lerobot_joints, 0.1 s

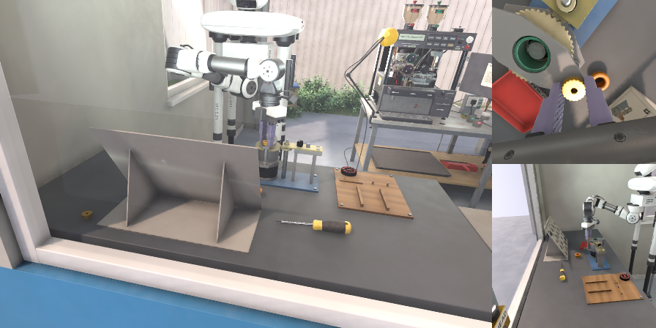R joints 35 109 -83 110 -70 90 116, 652 179 166, 0 0 -100, 63 77 0, 25. Torso joints 625. Base. Camera 1575 303 517, -89 -18 -43, -22 97 4
{"j1.pos": 34.7, "j2.pos": 109.3, "j3.pos": -82.8, "j4.pos": 110.4, "j5.pos": -69.6, "j6.pos": 89.7, "j7.pos": 116.1, "grip.pos": 23, "t1.pos": 624.5, "forward.pos": 0.0, "left.pos": 0.0, "turn_left.pos": 0.0}

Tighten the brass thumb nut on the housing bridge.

{"j1.pos": 34.8, "j2.pos": 109.2, "j3.pos": -82.7, "j4.pos": 110.5, "j5.pos": -69.6, "j6.pos": 89.4, "j7.pos": 133.6, "grip.pos": 9, "t1.pos": 624.8, "forward.pos": 0.0, "left.pos": 0.0, "turn_left.pos": 0.0}
